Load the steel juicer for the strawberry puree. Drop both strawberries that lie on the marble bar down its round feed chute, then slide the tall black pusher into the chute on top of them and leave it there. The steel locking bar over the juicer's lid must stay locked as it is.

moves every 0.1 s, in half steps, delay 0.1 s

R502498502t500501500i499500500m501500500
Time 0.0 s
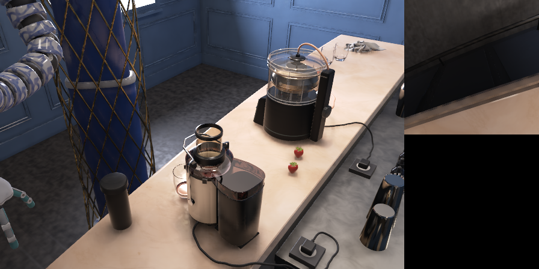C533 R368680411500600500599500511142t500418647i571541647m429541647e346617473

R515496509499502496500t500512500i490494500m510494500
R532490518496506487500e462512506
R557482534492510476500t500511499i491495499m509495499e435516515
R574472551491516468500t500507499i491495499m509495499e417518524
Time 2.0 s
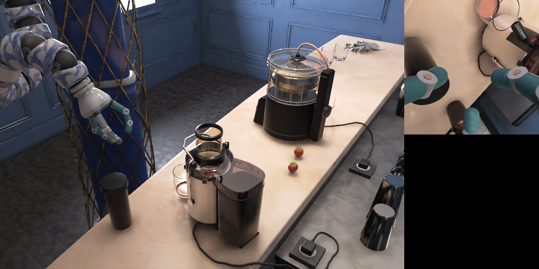C533 R444639460552584486578447467037t500470645i522512644m478512644e350610482

R615454562512516488500
R618456561512516488500t500492502
R620458561514516488500
R620464559514516488500
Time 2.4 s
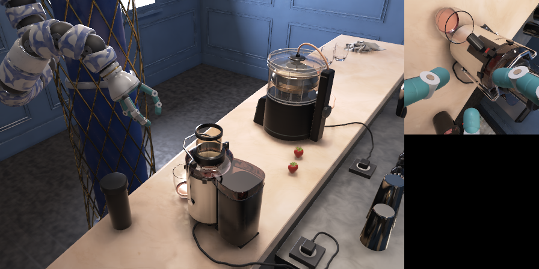C533 R462632469556582487571445456050t500466647i528516647m472516647e364608483

R622470559515516486500
R622476557515518486500
R625482554516518487500e615516542
R625486550516518487500
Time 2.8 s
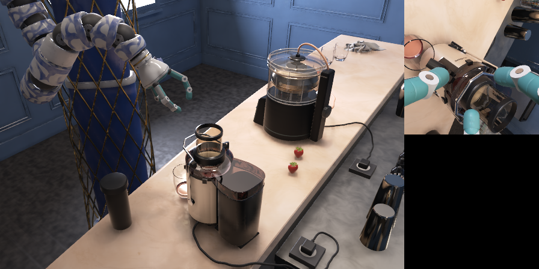C533 R484627479560579489562445444052t500466646i529517647m471517647e384608488

R628492548517520485500
R628498544515520484500
R631504539515520484500
R630510532517520485500
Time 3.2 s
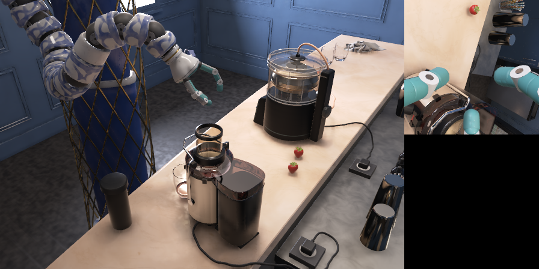C533 R507626487566575490550447431052t500466646i529517647m471517647e405611497

R631516526517522485500
R630522520517522485500
R631528518515522486500e596504581
R630532514515522486500
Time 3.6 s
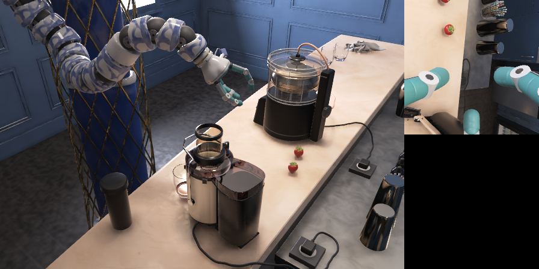C533 R531629491570570491537453420052t500466646i529517647m471517647e424614510

R628532510514522488500
R624530509514520488500
R610532507512520490500
R590526505508516491500
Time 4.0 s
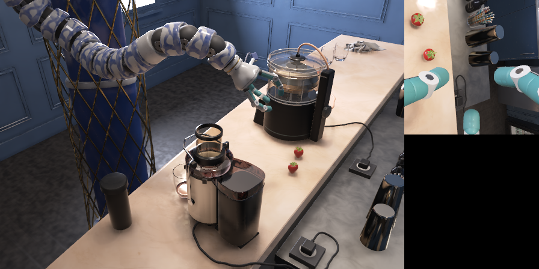C533 R556635493574567489523460411052t500466646i529517647m471517647e447610526

R570518506505512493500
R540506503
hold
hold
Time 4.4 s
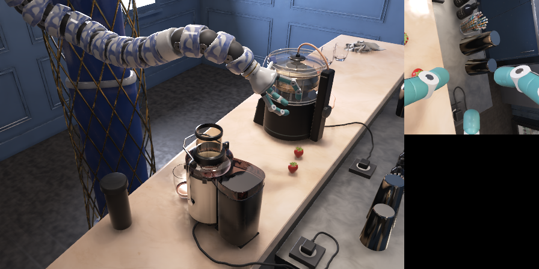C533 R566638494575565488518462409052t500466646i529517647m471517647e454607531

hold
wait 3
R496496501
hold
R496496501
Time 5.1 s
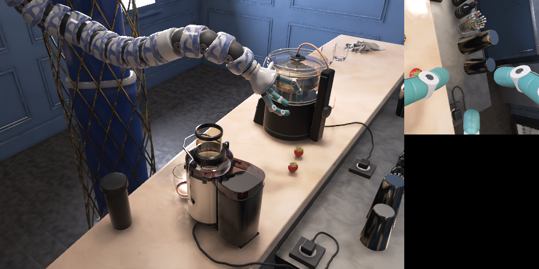C533 R566638494575565487517462409052t500466646i529517647m471517647e454607532

hold
hold
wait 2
R497504504e498512498
R497514504e498522498
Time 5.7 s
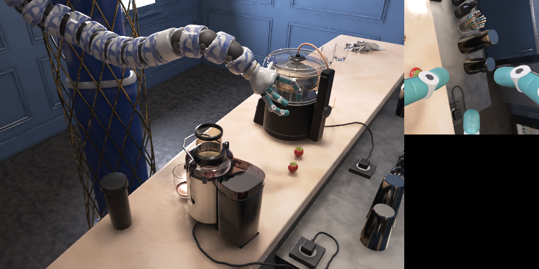C533 R566638493575565487517462409052t500466646i529517647m471517647e454607532

R497530504e498536498
R497542504e498544500
R497554504e498554500
R498558502e498558500
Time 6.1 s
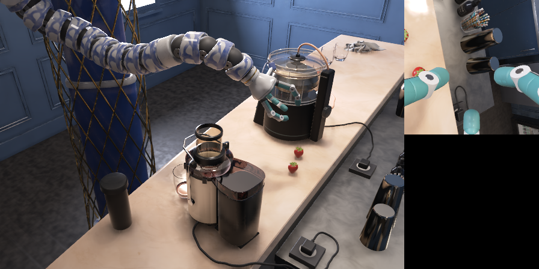C533 R566644494575565487517462409052t500466646i529517647m471517647e454613531

R498558502e500558500
R498552502e500556500
R497552504e500556502
R497552504e500554502
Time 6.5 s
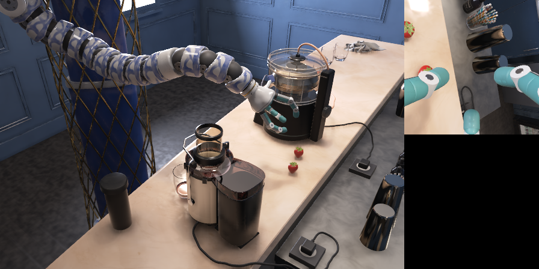C533 R566655493575565487517462409052t500466646i529517647m471517647e454623531

R497552504e500554502
R498552502e500556500
R498554502e500558500
R498552502e500556500
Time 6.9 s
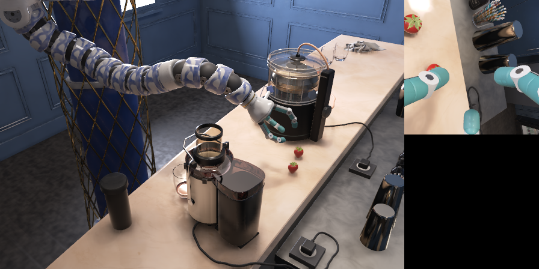C533 R566665494575565487517462409052t500466646i529517647m471517647e454633531

R497552504e500556500
R499552504e500556500
R500554502e500556500
R498550502e500554500
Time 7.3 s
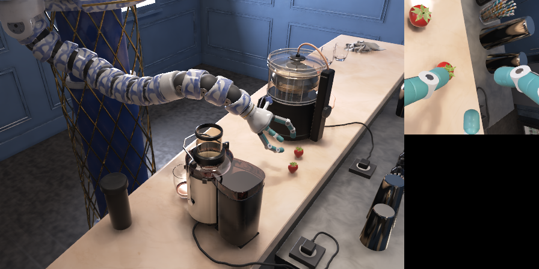C533 R566674494575565487517462409052t500466646i529517647m471517647e454643531

R498544502e500550500
R497532504e500540500
hold
R498504502
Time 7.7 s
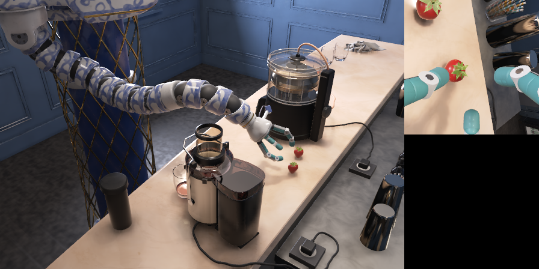C533 R566682494575565487517462409052t500466646i529517647m471517647e454652531

hold
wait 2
R498500502500502500500
hold
R498500502500502498500
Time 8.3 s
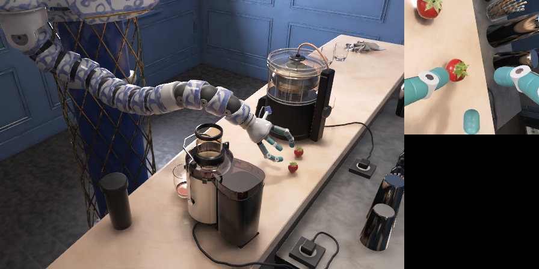C533 R566683493575565486516462409052t500466646i529517647m471517647e454653531

hold
hold
hold
hold
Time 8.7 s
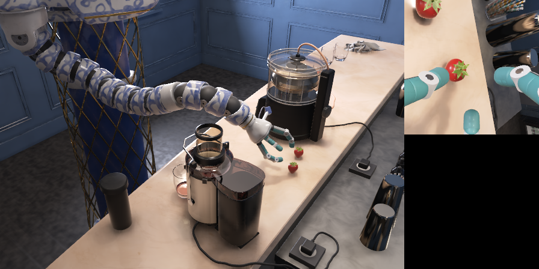C533 R565683493576564486515462409052t500466646i529517647m471517647e454653531

hold
R499498504
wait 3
R510518502
R522540500
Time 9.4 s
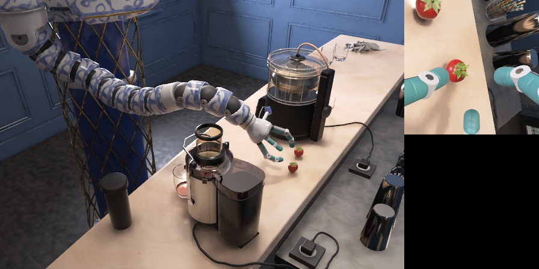C533 R566683493576564486515462409052t500466646i529517647m471517647e454653531

R535558500
R536566500500500502500
R533558497
R526554502
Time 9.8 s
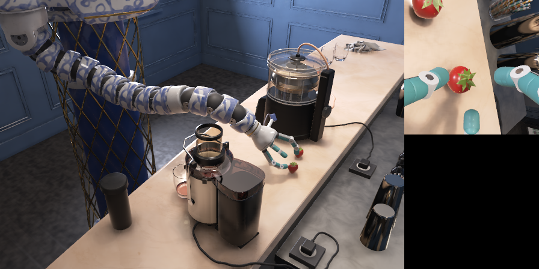C533 R571691493576564486515462409052t500466646i529517647m471517647e459653533

R516530501
R507512505
hold
Rt500504500i495497500m505497500
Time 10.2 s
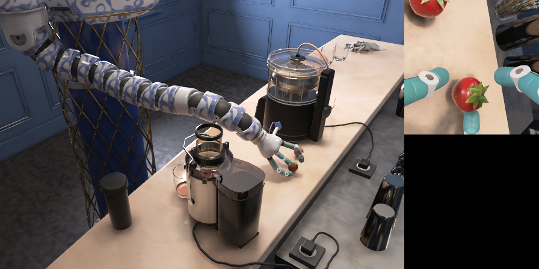C533 R575698493575564486516462409052t500466646i529517647m471517647e463651533

hold
Rt500504501i495497500m505497500
Rt500504501i495497500m505497500
Rt500505500i495497500m505497500
